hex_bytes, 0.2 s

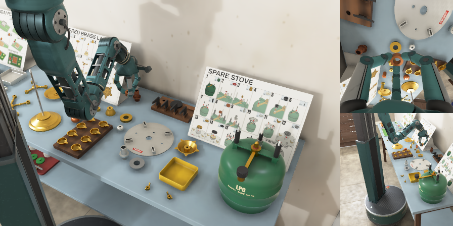R -172 771 1162, 0 100 -1, -71 -1 -71, 25, tips 0 -20 153, 19 11 152, -19 11 152. Base. Camera 928, 0 61 80, 100 0 0

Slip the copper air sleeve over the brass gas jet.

8C46967AF7E87F881CEDC800800800800800800800800800800800800
